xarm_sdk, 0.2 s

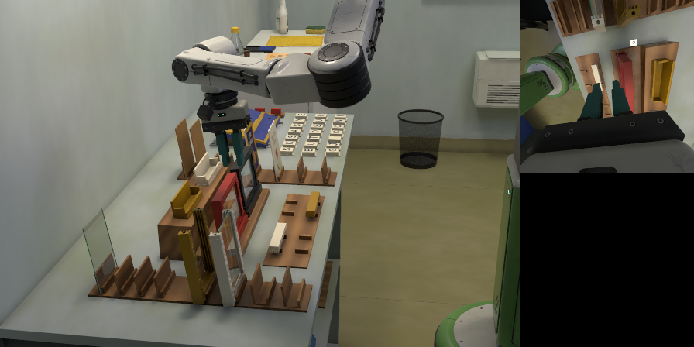R 581 170 236, -14 0 -99, 99 5 -14, 20. Base. Camera 187 1586 778, 21 -91 -37, -98 -22 -3
arm.set_servo_cartesian([581.2, 169.6, 236.2, -172.0, -0.4, 92.6])
arm.set_gripper_position(185)
base.move(0.0, 0.0, 0.0)

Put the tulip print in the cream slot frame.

arm.set_servo_cartesian([585.4, 112.1, 237.7, -171.9, -0.2, 92.6])
base.move(0.1, 0.0, 0.0)
